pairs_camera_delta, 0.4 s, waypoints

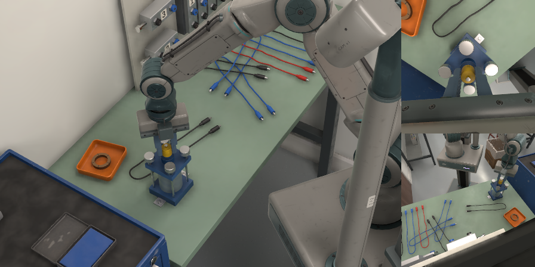R -80 35 1572, 5 68 73, 98 -19 11, 23. Base. Camera 1336, -5 -67 -74

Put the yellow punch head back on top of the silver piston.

position x=+0 y=-3 z=-2 rotation rx=-0.1 ry=+0.2 rz=-0.1 grip=-23 | base forward=+0 left=+0 turn_left=+0.0
